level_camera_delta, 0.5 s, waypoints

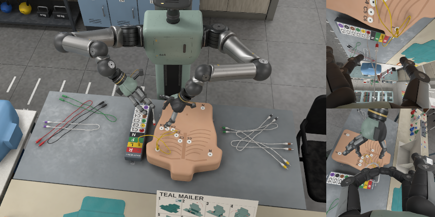R -95 1146 891, 67 72 -18, 14 -37 -92, 0, tips 0 -10 130, 23 77 145, 0 4 132, -23 78 145. L -12 1288 906, -54 84 -4, 9 0 -100, 87, tips 0 57 145, 23 -102 129, 0 -48 146, -23 -103 129. Base. Camera 1571, -2 81 59, 100 2 0

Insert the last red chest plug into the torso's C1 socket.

R500500500499499500500t500507495i500500500m500488492r500499500 L500500500498500499466t500485495i500500501m500522484r500500500 B499500500
